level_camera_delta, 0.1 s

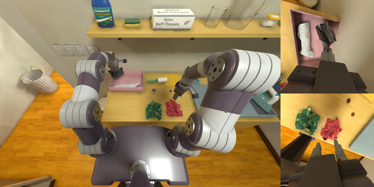R 262 563 338, 0 100 0, 82 0 57, 44. L -200 579 622, 0 89 45, 0 -45 89, 4. Base. Head 0 57. Camera 1675, 0 84 54, 100 0 0

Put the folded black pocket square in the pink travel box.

R500500500 L498517524507500500501 B500500500
